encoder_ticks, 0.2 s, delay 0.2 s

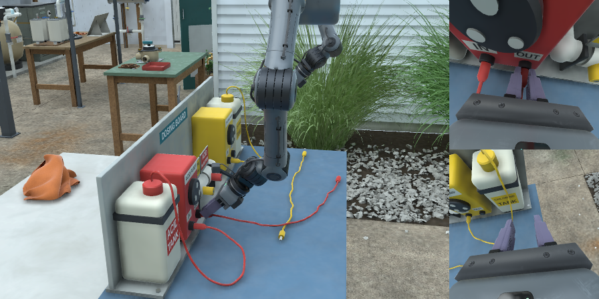R joints -18 83 -94 115 71 -14 -119, 124 -445 277, 71 -3 -71, -4 -100 0, 40. L joints 4 45 -91 81 49 -24 -117, 272 293 86, 72 -2 -69, -3 -100 -1, 15. Torso joints 785. Base. Camera -59 1636 810, 19 -92 -35, -98 -19 -2
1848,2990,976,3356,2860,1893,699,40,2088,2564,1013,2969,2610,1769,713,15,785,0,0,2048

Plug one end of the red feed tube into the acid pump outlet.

1848,2989,976,3356,2860,1893,699,40,2080,2566,1014,2969,2611,1777,718,0,786,1,0,2047
